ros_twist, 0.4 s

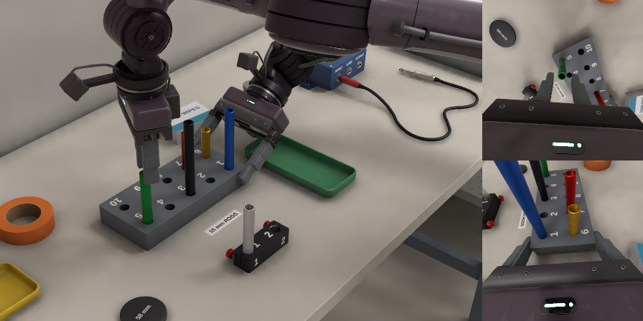R 578 242 24, 0 85 -53, 100 0 0, 100. L 545 423 125, 0 0 -100, 87 -50 0, 30. Camera -100 997 728, 53 -63 -57, -76 -65 2

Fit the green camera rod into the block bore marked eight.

right_twist: {linear: {x: 0.001, y: 0.000, z: -0.001}, angular: {x: 0.00, y: 0.00, z: 0.00}}
right_gripper: {position: 0.090}
left_twist: {linear: {x: 0.004, y: 0.012, z: -0.059}, angular: {x: 0.00, y: 0.00, z: 0.00}}
left_gripper: {position: 0.030}
